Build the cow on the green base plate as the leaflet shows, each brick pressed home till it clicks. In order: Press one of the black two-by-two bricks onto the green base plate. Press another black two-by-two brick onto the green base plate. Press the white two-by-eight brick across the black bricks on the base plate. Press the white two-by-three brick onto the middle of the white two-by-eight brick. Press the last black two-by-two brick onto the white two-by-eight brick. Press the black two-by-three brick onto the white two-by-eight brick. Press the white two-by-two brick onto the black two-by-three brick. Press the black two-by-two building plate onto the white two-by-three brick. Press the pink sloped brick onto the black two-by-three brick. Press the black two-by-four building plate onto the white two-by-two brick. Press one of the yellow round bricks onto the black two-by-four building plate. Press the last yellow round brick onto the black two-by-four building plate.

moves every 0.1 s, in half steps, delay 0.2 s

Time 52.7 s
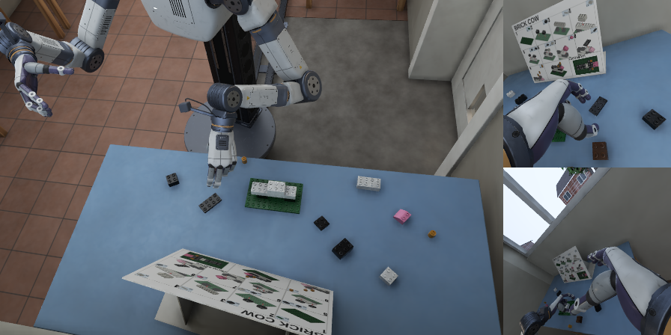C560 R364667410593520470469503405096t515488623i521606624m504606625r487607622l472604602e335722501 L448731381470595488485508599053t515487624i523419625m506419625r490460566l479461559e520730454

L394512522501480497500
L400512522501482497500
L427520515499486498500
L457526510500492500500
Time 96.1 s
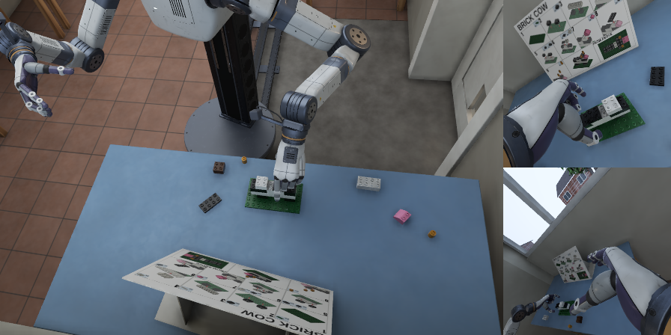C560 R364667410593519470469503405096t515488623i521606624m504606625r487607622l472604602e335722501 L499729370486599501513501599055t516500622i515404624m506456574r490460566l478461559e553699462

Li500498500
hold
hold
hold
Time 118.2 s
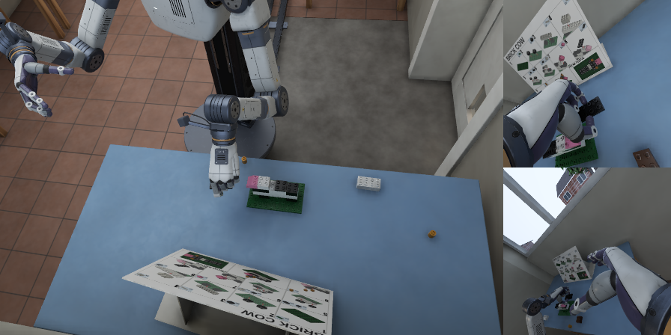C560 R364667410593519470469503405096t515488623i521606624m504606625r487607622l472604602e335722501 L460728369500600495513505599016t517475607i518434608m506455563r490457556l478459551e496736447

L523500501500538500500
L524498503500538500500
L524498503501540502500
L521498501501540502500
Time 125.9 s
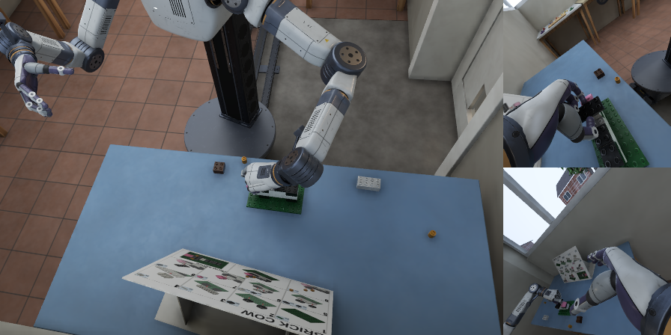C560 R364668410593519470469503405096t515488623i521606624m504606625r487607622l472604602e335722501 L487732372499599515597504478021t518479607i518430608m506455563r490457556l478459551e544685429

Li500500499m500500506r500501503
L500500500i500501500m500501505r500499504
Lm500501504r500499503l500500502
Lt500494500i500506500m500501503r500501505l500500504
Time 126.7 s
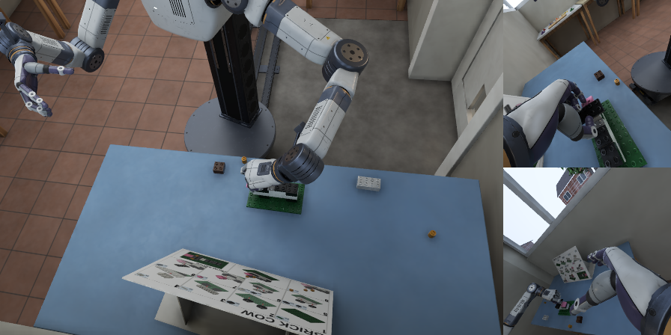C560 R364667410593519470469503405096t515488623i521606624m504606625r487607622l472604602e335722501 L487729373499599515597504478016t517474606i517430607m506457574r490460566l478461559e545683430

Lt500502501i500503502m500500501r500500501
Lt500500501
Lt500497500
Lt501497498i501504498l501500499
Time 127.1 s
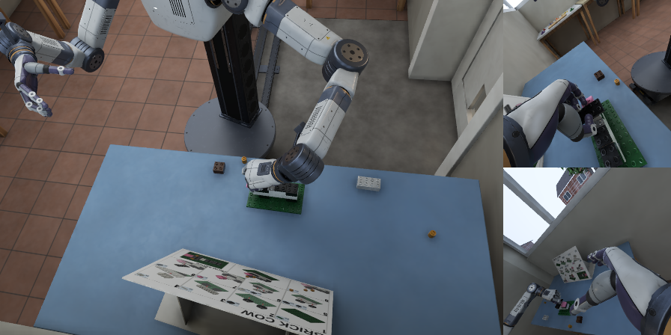C560 R364667410593519470469503405096t515488623i521606624m504606625r487607622l472604602e335722501 L487730373499599515597504478011t517472606i518436608m506456574r490460566l478461560e545683430

Lt501491496i502510495m500500497r500500497l501500497
Lt500499499i500502499m499500500r500500499l501500500
Lt500501502i499497502m500500501r500500501l500500501
L500502500i499494503
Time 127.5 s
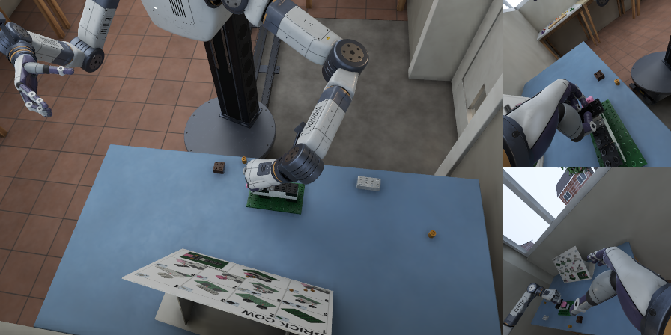C560 R364667410593519470469503405096t515488623i521606624m504606625r487607622l472604602e335722501 L487730373499599515597504478001t518466604i519443605m506456573r490460565l479461558e545683430

L502512499
L502524499
L500532500
L500536500t499501501
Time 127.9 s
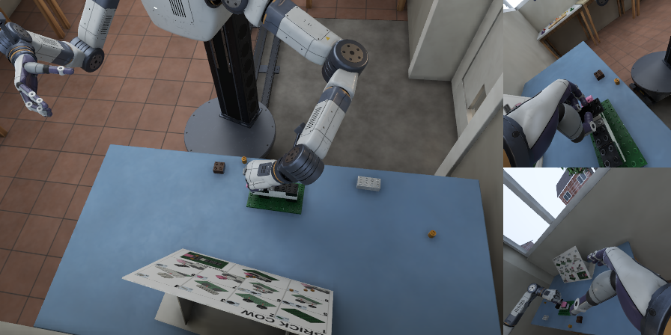C560 R364667410593519470469503405096t515488623i521606624m504606625r487607622l472604602e335722501 L488730372499599514597504478006t518468606i518438607m507456574r490460566l479461560e545683430

Li499499502
L503532501t499502503i499498503
Lt499501502i499499502r500500499
Lt500498502i500501502m500500497r500500497l500499498
Lt500496501i500503501l501500497
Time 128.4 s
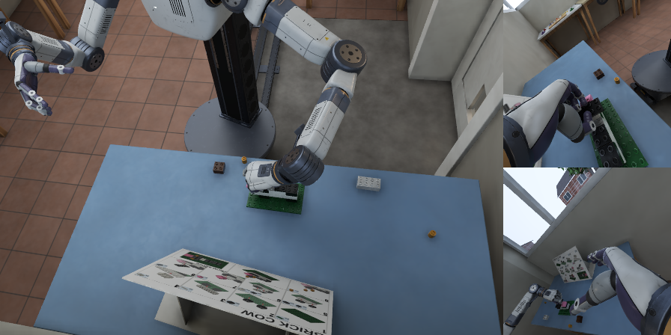C560 R364667411593519470469503405096t515488623i521606624m504606625r487607622l472604602e335722501 L487732373498599514597505478004t518467603i518438605m507456574r490460566l479461560e544685430

Lt500495501i500504501m500500497r500500497l501500497
L501526502m500500498l501500498
L501504502t500499502i500501502m500500499l500499500
L501484502t499505504i499496504m500500502r500500502l500500502
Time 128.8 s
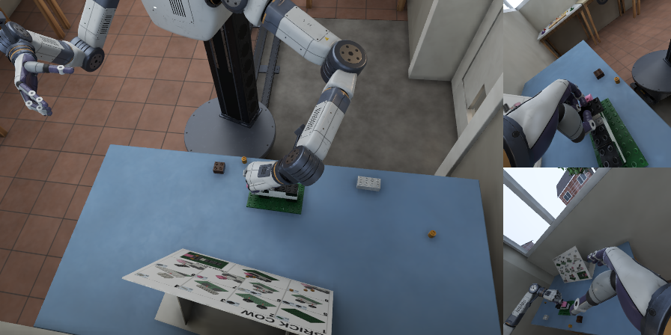C560 R364667411593519470469503405096t515488623i521606624m504606625r487607622l472604602e335722501 L487732372498599514597505478001t518465602i519440603m507456571r490460563l479461557e544685430

L500472500t499508504i498493503
L500466500t499508503i499493502r500500502
L501476502t499505501m500500502r500500502l500500502
L500490500t500502500l500500501
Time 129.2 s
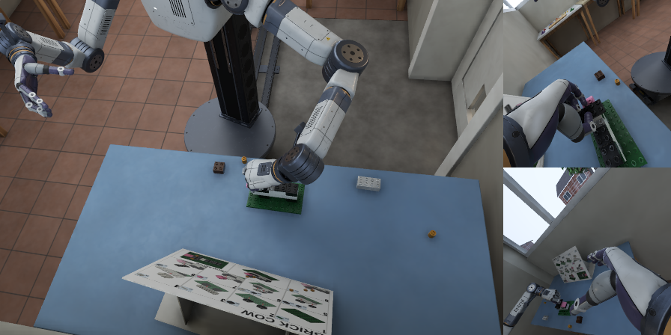C560 R364668410593520470469503405096t515488623i521606624m504606625r487607622l472604602e335722501 L487729372499599515597504478006t518468606i518437607m507457572r490460564l479461558e545683430

hold
hold
hold
hold
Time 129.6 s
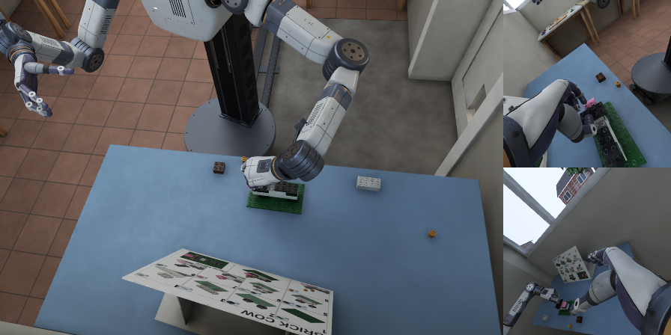C560 R364667410593519470469503405096t515488623i521606624m504606625r487607622l472604602e335722501 L487726373499599515597504478012t517472607i517433608m507457574r490460566l479461559e545682429

Lt500501501i499499502
Lt501507509i498492511
Lt501520517i497477517
Lt501530515i499469513
Lt498531507i500475505
Li501487499
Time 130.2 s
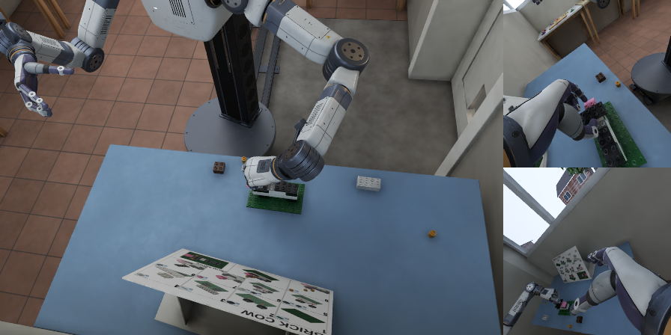C560 R364667410593519470469503405096t515488623i521606624m504606625r487607622l472604602e335722501 L487726373499599515597504478035t518486621i514416624m507457574r490460566l479461559e545682429

Lt497509498i500494498
Li500497499
hold
Lt500501500
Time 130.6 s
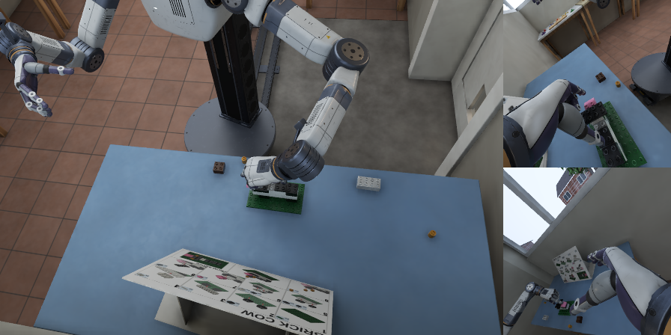C560 R364667410593519470469503405096t515488623i521606624m504606625r487607622l472604602e335722501 L487726373499599515597504478069t516511623i515398625m507457574r490460566l479461559e545682429

Lt500499501i500501501
L502486499t500483501i500512501
L504464499500498500500t500484501i500512501e509476501
L523462493497488497500t500487500i500513500
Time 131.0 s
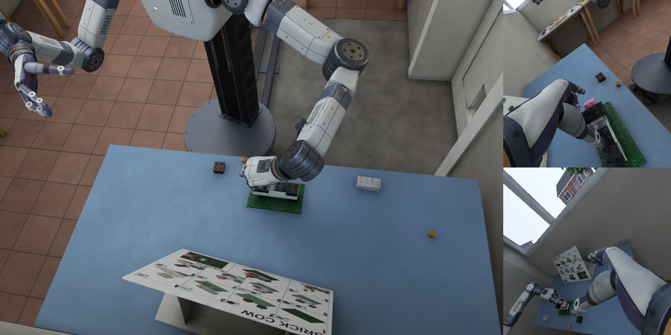C560 R364667410593519470469503405096t515488623i521606624m504606625r487607622l472604602e335722501 L487726373499599515597504478069t515511623i515397625m507457574r490460566l479461559e545682429

L548478487494474494500t500488500i500513500
L564494484492468494500t500485500i500513500
Re502500499 L567502480492466494500t500486500i500513500e524350524
L568506476491464492500t500497500i500503500e507354517
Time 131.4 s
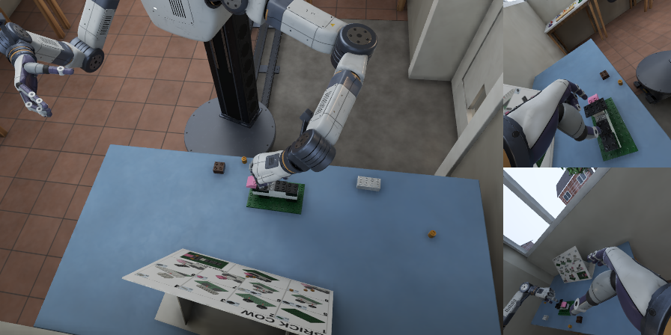C560 R364667410593519470469503405096t515488623i521606624m504606625r487607622l472604602e335722501 L495720370500599512600501490040t515491624i515416625m507457574r490460566l479461559e549673432

L572508475491462492500t500495499i500506499m500500498r500500498l500500498e499394517
L572510477491462492500t500499500i500503500m499500500r499500500l501500500e497430516
L574510476491464492500t500497500r500500501l500500501e500454519
L575508478491464492500t500498500i500503500r500500501l500500501e505472522
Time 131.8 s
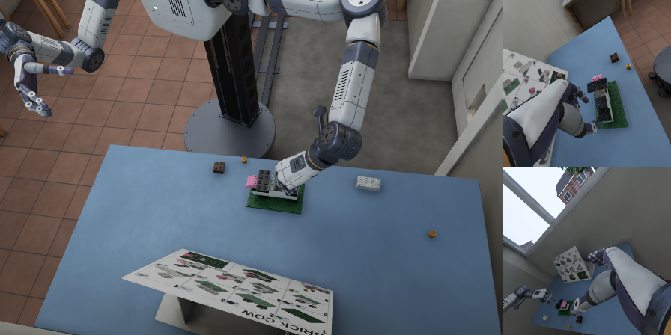C560 R364668410593519470469503405096t515488623i521606624m504606625r487607622l472604602e335722501 L509721366503600507598496517025t515481624i515425625m507456573r490460565l479461559e552646436

L571508479491464492500t500501500i500500501m500500501e509488520
L569510480491462490500t500496500i500505500m501500500r500500499l500500499e509492520
L569510480491464490500t500501500i499500500r499500500l501500500
L570510477491464492500i500500499r500500501
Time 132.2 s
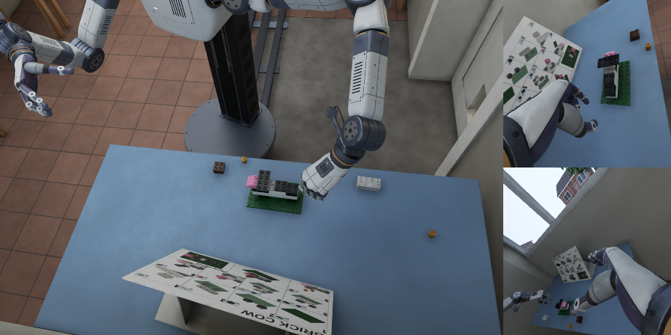C560 R364667410593519470469503405096t515488623i521606624m504606625r487607622l472604602e335722501 L525723360508600502590492543023t515480624i515426626m506457574r490460566l479461560e553640440

L570510477491464492500t500502500i500498500r500500501e506500511
L569510478491464492500e505502509
L569508478491464492500
L571510479493464492500
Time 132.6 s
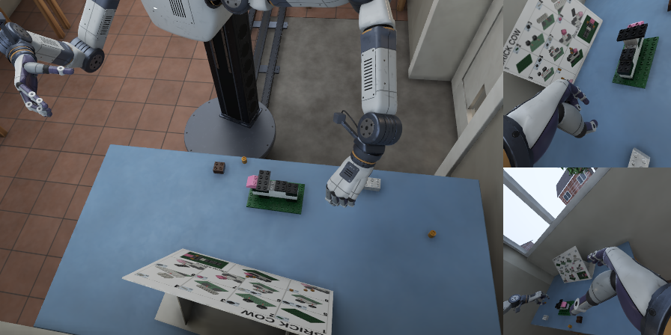C560 R364667410593519470469503405096t515488623i521606624m504606625r487607622l472604602e335722501 L541725356513599498574491566023t515480624i515427625m507457574r490460566l479461560e554639443

L569510478493464490500
L570510477491464490500
L569508478491464492500
L569510478491464492500
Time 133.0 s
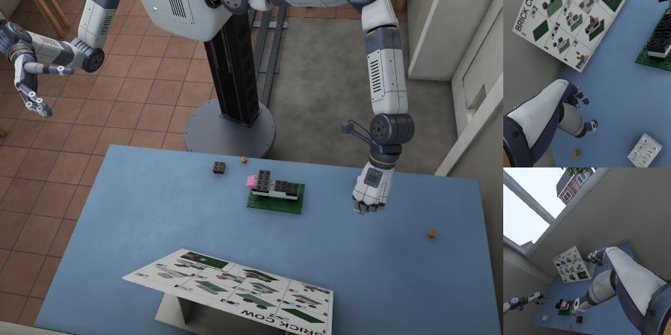C560 R364668410593519470469503405096t515488623i521606624m504606625r487607622l472604602e335722501 L556727351520598497553492584023t515480624i515427625m507457574r490460566l479461560e554639442

L570510475491464492500
L570510475491464490500e485502473
L570510477491464490500e481502466
L569510478491464492500e482512464
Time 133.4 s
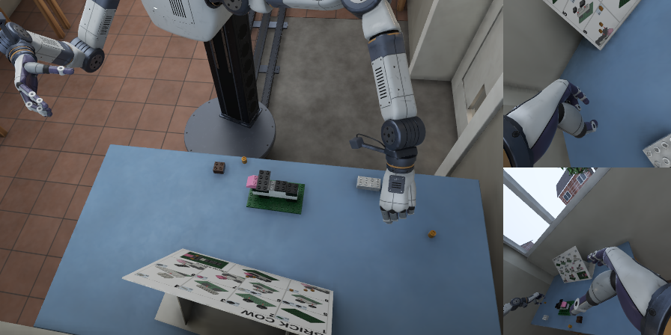C560 R364667410593519470469503405096t515488623i521606624m504606625r487607622l472604602e335722501 L571729346526597497528495596023t515480624i515427625m507457574r490460566l479461560e553640439

L568510476491464492500
L566510477493466492500
L562510478493466492500e483532466
L554512478493470492500e486540469
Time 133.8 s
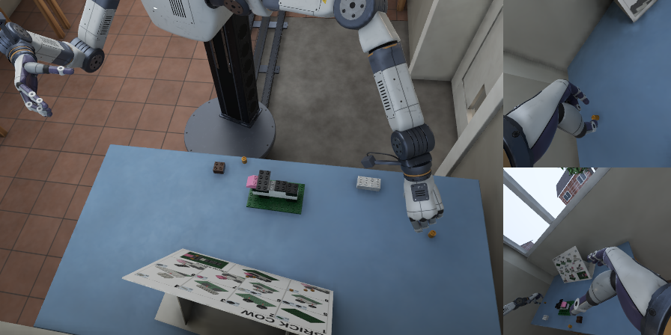C560 R364667410593519470469503405096t515488623i521606624m504606625r487607622l472604602e335722501 L586731341532595499502500600023t515480624i515427625m507457574r490460566l479461560e549643432

L537522486494480494500e490540474
L525526492497488497500e488532483
L511516496e495520491
L504504499499498498500e497504499
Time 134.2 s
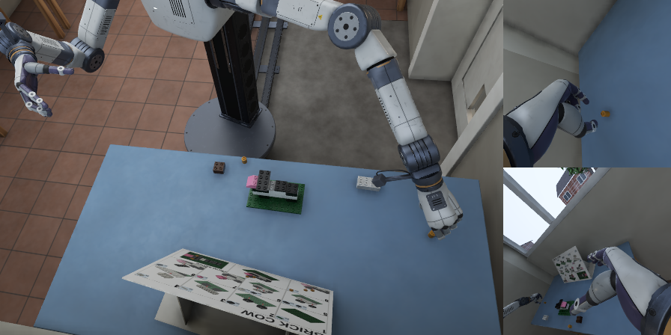C560 R364668410593520470469503405096t515488623i521606624m504606625r487607622l472604602e335722501 L596734338535594502484504599023t515480624i515427625m507457574r490460566l479461560e546651426

hold
hold
hold
hold
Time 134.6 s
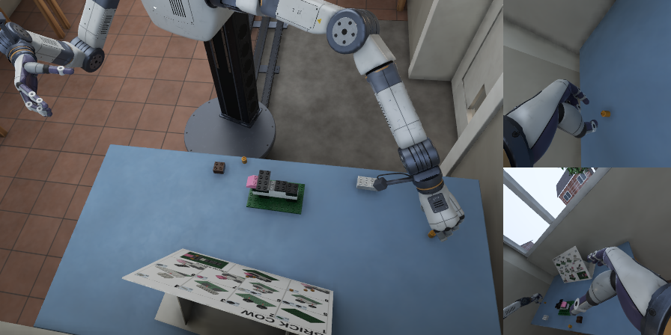C560 R364667410593519470469503405096t515488623i521606624m504606625r487607622l472604602e335722501 L598736337536593502481505598023t515480624i515427625m507457574r490460566l479461560e545653425

hold
L500520500t500495500i500505500
L499540503e491524484
L501536504i500505500e483512478
L500514500t500496500i500505500e486500483
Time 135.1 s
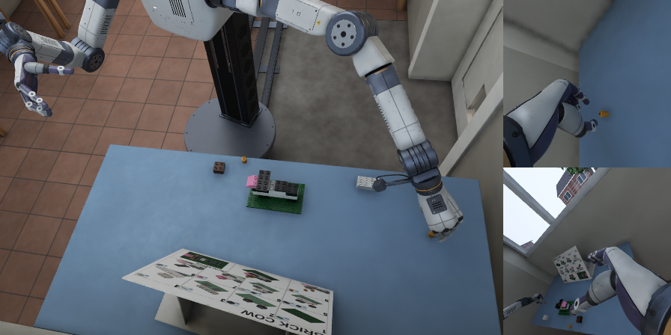C560 R364667410593519470469503405096t515488623i521606624m504606625r487607622l472604602e335722501 L598739337536593502482505598020t515478624i515429625m507457574r490460566l479461560e545654425

Li500505500e494496494
Lt500497500i500505500
Lt500496500i501505500
L500502500t500496500i501506500
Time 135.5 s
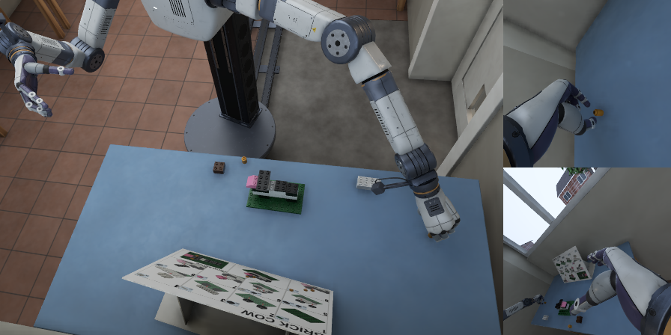C560 R364668410593519470469503405096t515488623i521606624m504606625r487607622l472604602e335722501 L598742338536593502482505598012t515473624i515435626m507457574r490460566l479461560e542656422

Lt500496500i501506500
Lt500496500i500506500
Lt500496500i500506500
Lt500496500i501506500
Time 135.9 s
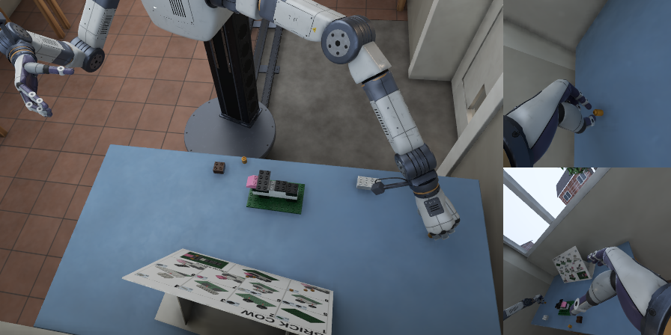C560 R364668410593519470469503405096t515488623i521606624m504606625r487607622l472604602e335722501 L598742338536593502482505598004t515469624i516442626m507457574r490460566l479461560e542656422

Lt500496500i501505499
L500492500500502500500t500496500
L498470501t500496500
L486458502500506500500t500496500e502454508
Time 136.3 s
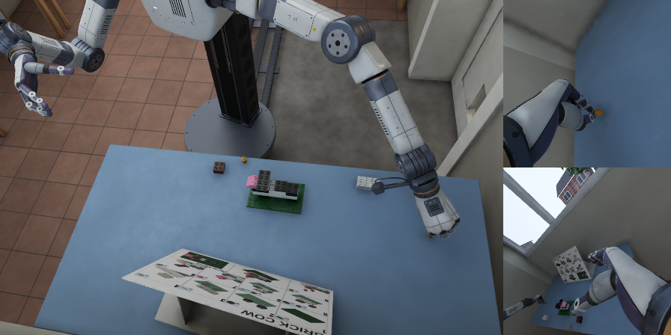C560 R364668410593519470469503405096t515488623i521606624m504606625r487607622l472604602e335722501 L598742338536593502482505598000t515464624i517449625m507457574r490460566l479461560e542656422

L467460509500512500500t500495500e501440510
L454470515500518500500t500497500e504438518
L449474517500522500500t500495498i501505498r500500499l500500499e505442523
L433476521502528499500i501505499m499500497r500500497l500500498
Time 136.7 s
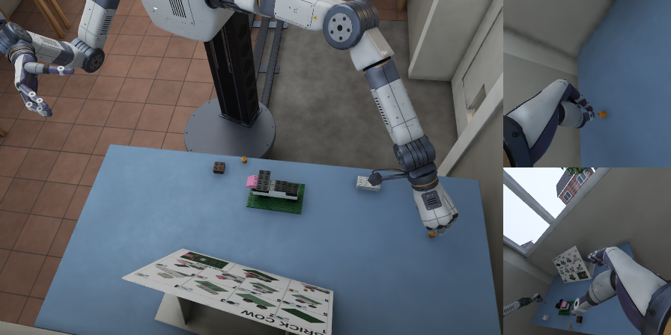C560 R364668410593519470469503405096t515488623i521606624m504606625r487607622l472604602e335722501 L593734339536593499488506599000t515461625i517448625m507457574r490460566l479461560e543647424

L416478525503534501500l500500497
L407478526501536502500m500500497r500500497
L407478526501538502500m500500497r500499497l500499498
L407480526503538501500
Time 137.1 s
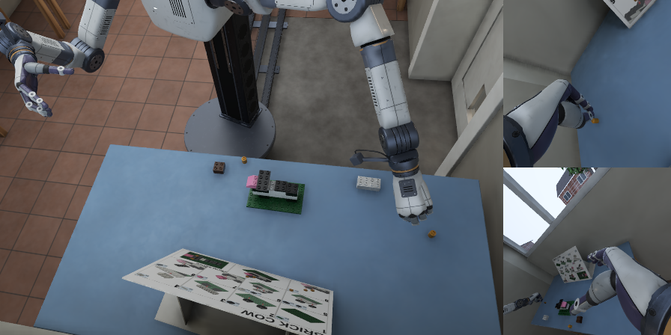C560 R364668410593519470469503405096t515488623i521606624m504606625r487607622l472604602e335722501 L577729343535593492510505599000t515460624i517449626m506457571r490460564l479461557e544634430

L407480526503538501500l500499499
L407480526502538499500
L405478524500538500500
L405478524501538502500e525506545
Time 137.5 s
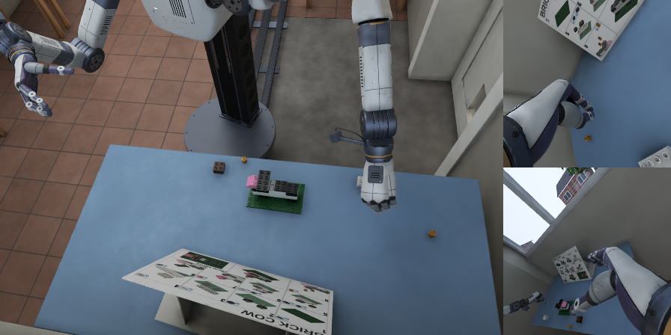C560 R364667410593519470469503405096t515488623i521606624m504606625r487607622l472604602e335722501 L558725349532593483537505593000t515461624i517449625m506457569r490459561l478460556e548628439

L407478524503538501500r500500499e523512539
L405478524503540501500e521516531
L407478524501538502500e519520525
L407480524501538502500e514518517
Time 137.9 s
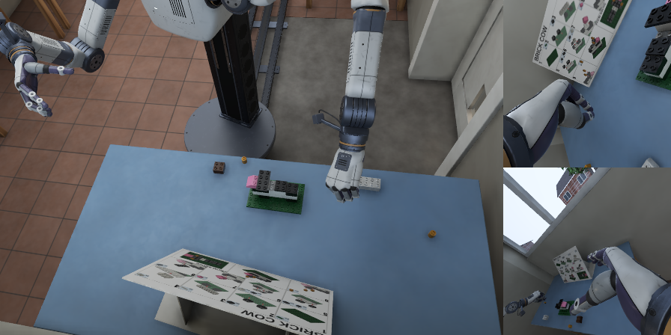C560 R364667410593519470469503405096t515488623i521606624m504606625r487607622l472604602e335722501 L537720354526593475561504579000t515461624i517449625m506457569r490459561l478460555e552627448

L407480524503538501500t500496499
L407478524503538501500i500503499
L409478523501538502500
L407478524501538502500
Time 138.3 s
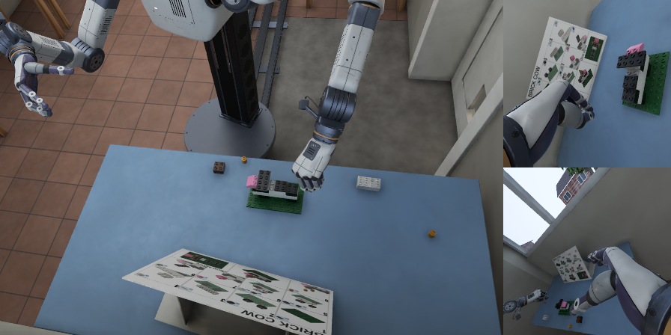C560 R364668410593519470469503405096t515488623i521606624m504606625r487607622l472604602e335722501 L517715359517594470581504559000t515461624i517449625m506457569r490459561l478460555e555630452

L407478524501538502500
L409478523501538502500
L411482523503536501500e498528473
L433498515502528499500
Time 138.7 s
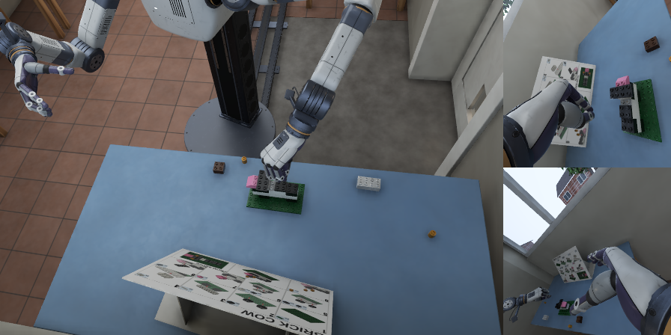C560 R364667410593519470469503405096t515488623i521606624m504606625r487607622l472604602e335722501 L497710364508594466594505534000t515461624i517450625m506457569r490459561l478460555e557635451

L459512511500518500500
L480510504
L494504502
Lt500496498
